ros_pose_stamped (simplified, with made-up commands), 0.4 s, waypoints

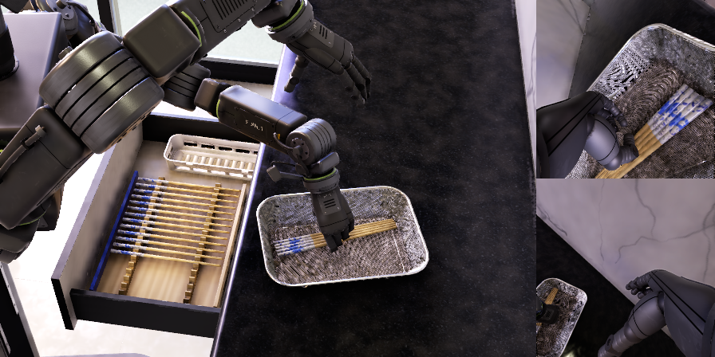R 508 -35 659, -1 0 -100, 98 -17 -1, 81, tips 13 -10 103, 18 89 104, 3 90 105, -11 90 102, -24 88 86. L 553 61 221, 14 16 -98, -24 96 12, 5, tips 14 -27 91, 15 -52 92, 5 -37 62, -8 -34 55, -17 -33 50. Base. Camera 371 -892 1362, 5 70 -71, 100 -6 1
right_pose: {position: {x: 0.5085, y: -0.0345, z: 0.6593}, orientation: {x: -0.766, y: -0.642, z: 0.002, w: 0.002}}
right_gripper: {position: 0.0806}
right_thumb: {thumb_x: 0.0125, thumb_y: -0.0104, thumb_z: 0.1033}
right_index: {index_x: 0.0177, index_y: 0.0890, index_z: 0.1043}
right_middle: {middle_x: 0.0033, middle_y: 0.0896, middle_z: 0.1053}
right_ring: {ring_x: -0.0105, ring_y: 0.0899, ring_z: 0.1022}
right_little: {little_x: -0.0237, little_y: 0.0878, little_z: 0.0858}
left_pose: {position: {x: 0.5532, y: 0.0612, z: 0.2214}, orientation: {x: -0.117, y: 0.987, z: 0.072, w: 0.080}}
left_gripper: {position: 0.0049}
left_thumb: {thumb_x: 0.0144, thumb_y: -0.0268, thumb_z: 0.0905}
left_index: {index_x: 0.0152, index_y: -0.0521, index_z: 0.0918}
left_middle: {middle_x: 0.0051, middle_y: -0.0367, middle_z: 0.0621}
left_ring: {ring_x: -0.0080, ring_y: -0.0339, ring_z: 0.0552}
left_little: {little_x: -0.0175, little_y: -0.0326, little_z: 0.0500}
base: {forward: 0.0000, left: 0.0000, turn_left: 0.000}

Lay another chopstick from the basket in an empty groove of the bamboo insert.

right_pose: {position: {x: 0.5083, y: -0.0344, z: 0.6593}, orientation: {x: -0.766, y: -0.642, z: 0.002, w: 0.002}}
left_pose: {position: {x: 0.5567, y: 0.0488, z: 0.2038}, orientation: {x: -0.109, y: 0.988, z: 0.067, w: 0.081}}
left_gripper: {position: 0.0215}
left_thumb: {thumb_x: 0.0134, thumb_y: -0.0158, thumb_z: 0.0915}
left_index: {index_x: 0.0132, index_y: -0.0631, index_z: 0.0918}
left_middle: {middle_x: 0.0056, middle_y: -0.0364, middle_z: 0.0620}
left_little: {little_x: -0.0177, little_y: -0.0326, little_z: 0.0497}
